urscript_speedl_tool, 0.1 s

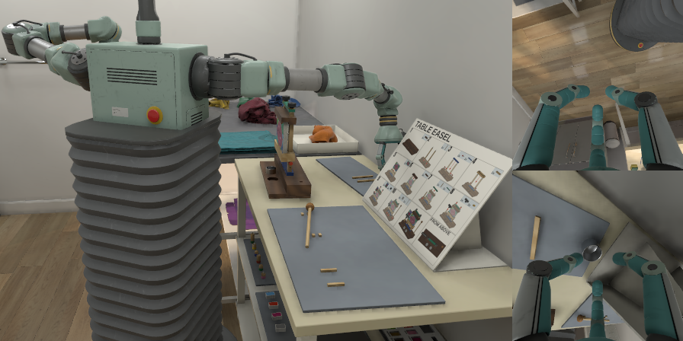R 466 484 1414, 6 96 -29, 18 -29 -94, 51, tips 0 -33 147, 29 17 147, -29 17 146. L -520 289 1607, 0 100 0, 44 0 -90, 29, tips 0 22 147, 19 -11 147, -20 -11 147. Base. Camera 571, 1 33 94, 100 -2 0

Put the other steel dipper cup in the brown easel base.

speedl(in_tool([-0.006, -0.023, 0.073, 0.00, 0.00, 0.00]), a=5) # right
rq_move(163) # right
set_thumb([0.000, 0.000, 0.000]) # right
set_index([0.000, 0.000, 0.000]) # right
set_middle([0.000, 0.000, 0.000]) # right
speedl(in_tool([0.000, 0.000, 0.000, 0.00, 0.00, 0.00]), a=5) # left
rq_move(203) # left
set_thumb([0.000, 0.000, 0.000]) # left
set_index([0.000, 0.000, 0.000]) # left
set_middle([0.000, 0.000, 0.000]) # left
set_base([0.000, 0.000, 0.00])
